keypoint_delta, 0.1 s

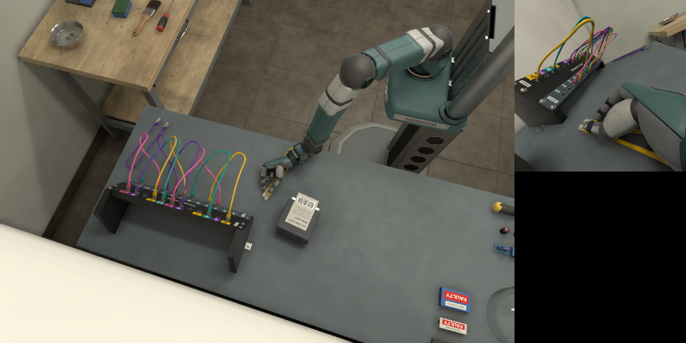R -30 1240 439, -32 34 -88, -94 0 34, 4, tips 25 30 124, 17 52 124, 7 45 63. Base. Camera 2090, -5 93 38, 100 5 0

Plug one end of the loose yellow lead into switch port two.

R498503502496503501505503498t493516495i502489496m500500500 B500500500
